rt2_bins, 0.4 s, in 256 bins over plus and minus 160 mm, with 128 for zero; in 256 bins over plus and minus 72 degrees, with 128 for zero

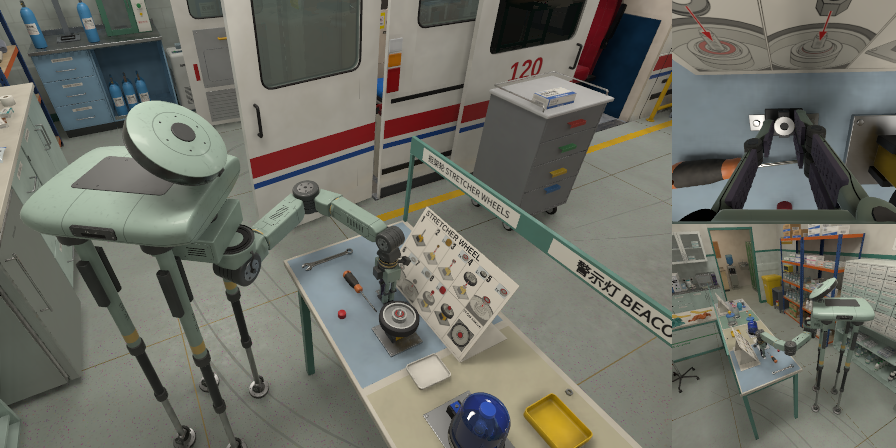R 680 135 29, 0 0 -100, 57 -82 0, 25. Base. Camera 684 -842 1102, -14 77 -62, 99 16 -1

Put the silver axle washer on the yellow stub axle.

0 130 123 152 130 125 126 206 128 128 128
